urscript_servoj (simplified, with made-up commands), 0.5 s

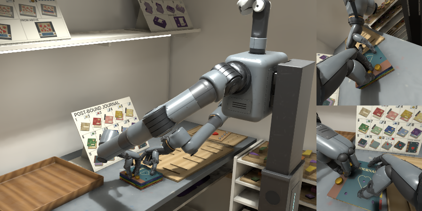R joints 37 12 -88 82 -10 -60 133, 449 181 46, 9 51 -85, 97 -24 -4, 55, tips 20 -2 123, 28 95 125, 6 44 74, -13 41 65. L joints 28 61 -59 69 -58 63 69, 458 262 50, -2 -6 -100, 14 99 -7, 9, tips 17 -32 123, 24 -55 124, 6 -59 123, -13 -41 59. Torso joints 778. Base. Camera -515 1481 806, 55 -79 -27, -82 -58 3
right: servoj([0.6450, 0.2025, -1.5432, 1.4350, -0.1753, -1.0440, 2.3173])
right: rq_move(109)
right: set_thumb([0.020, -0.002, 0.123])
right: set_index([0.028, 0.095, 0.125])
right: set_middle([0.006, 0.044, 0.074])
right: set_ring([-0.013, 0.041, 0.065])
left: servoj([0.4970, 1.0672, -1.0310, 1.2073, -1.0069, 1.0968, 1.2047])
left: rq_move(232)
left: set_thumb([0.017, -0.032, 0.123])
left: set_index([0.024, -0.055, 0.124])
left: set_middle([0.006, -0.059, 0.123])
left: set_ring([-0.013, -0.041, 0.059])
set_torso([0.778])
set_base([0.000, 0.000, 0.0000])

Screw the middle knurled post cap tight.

right: servoj([0.6468, 0.1916, -1.5484, 1.4079, -0.1700, -1.0368, 2.3150])
right: rq_move(116)
right: set_thumb([0.016, -0.001, 0.124])
right: set_index([0.027, 0.093, 0.125])
right: set_ring([-0.013, 0.041, 0.066])
left: servoj([0.6852, 0.9113, -1.1585, 0.9554, -1.1323, 1.4150, 0.8479])
left: rq_move(255)
left: set_thumb([0.017, -0.034, 0.123])
left: set_index([0.024, -0.054, 0.124])
left: set_middle([0.006, -0.058, 0.123])
left: set_ring([-0.013, -0.042, 0.059])
set_torso([0.776])
set_base([0.000, 0.000, -0.0005])
